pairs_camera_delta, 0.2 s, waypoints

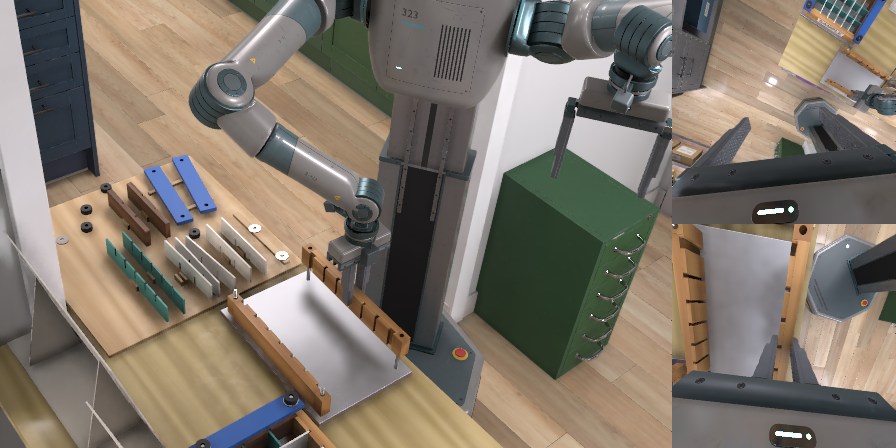R 37 150 1934, -7 75 65, 79 -35 49, 23. L 426 -74 1474, -7 76 65, -96 -24 17, 128. Base. Camera 2320, 7 -76 -65

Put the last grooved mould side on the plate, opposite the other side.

R: position x=+0 y=+1 z=+1 rotation rx=+0.0 ry=+0.1 rz=-0.1 grip=-23 | L: position x=+0 y=+0 z=+0 rotation rx=+0.0 ry=+0.0 rz=+0.0 | base forward=+0 left=+0 turn_left=+0.0
